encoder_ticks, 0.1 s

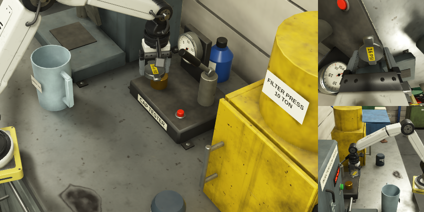R joints -14 27 92 0 61 -70, 580 118 151, -1 0 -100, -100 10 1, 59. Camera 192 -924 1030, 27 69 -67, 95 -32 6
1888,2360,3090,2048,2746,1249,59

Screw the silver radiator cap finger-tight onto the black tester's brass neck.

1857,2422,2995,2049,2776,1298,47
